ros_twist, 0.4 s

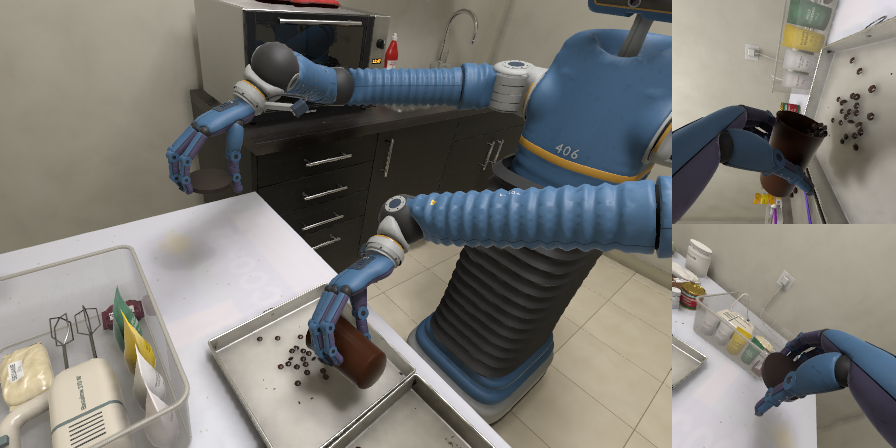R 946 -248 241, 22 14 -97, 97 2 22, 80, tips 15 3 145, 23 96 142, 6 98 142, -11 95 137. L 879 80 93, 34 53 -77, -94 16 -30, 70, tips 15 1 145, 23 -86 143, 5 -83 143, -10 -81 138. Camera 1140 317 570, -53 -63 -57, -80 59 10

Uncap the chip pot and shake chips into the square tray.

right_twist: {linear: {x: -0.001, y: 0.000, z: 0.002}, angular: {x: 0.00, y: 0.00, z: 0.00}}
right_gripper: {position: 0.065}
right_thumb: {thumb_x: 0.000, thumb_y: 0.000, thumb_z: 0.000}
right_index: {index_x: 0.000, index_y: 0.000, index_z: 0.000}
right_middle: {middle_x: 0.000, middle_y: 0.000, middle_z: 0.000}
right_ring: {ring_x: 0.000, ring_y: 0.000, ring_z: 0.000}
left_twist: {linear: {x: -0.001, y: 0.001, z: -0.001}, angular: {x: 0.00, y: 0.00, z: 0.00}}
left_gripper: {position: 0.056}
left_thumb: {thumb_x: 0.000, thumb_y: 0.000, thumb_z: 0.000}
left_index: {index_x: 0.000, index_y: 0.000, index_z: 0.000}
left_middle: {middle_x: 0.000, middle_y: 0.000, middle_z: 0.000}
left_ring: {ring_x: 0.000, ring_y: 0.000, ring_z: 0.000}
